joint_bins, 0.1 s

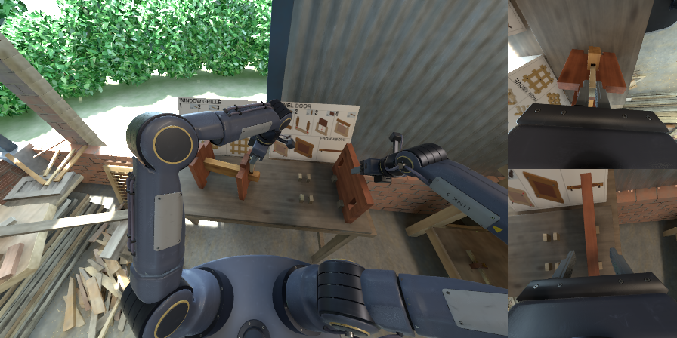R joints 107 32 103 114 116 -51 23, 420 -421 221, 49 -6 -87, -13 -99 0, 65. L joints -34 48 8 73 -38 83 123, 491 -13 224, 10 29 -95, -95 32 0, 11. Torso joints 561. Base. Camera 48 -4 719, 62 -1 -78, -2 -100 0

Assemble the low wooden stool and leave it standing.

118 129 115 128 123 133 132 151 129 128 128 130 128 127 128 0 128 128 128 128
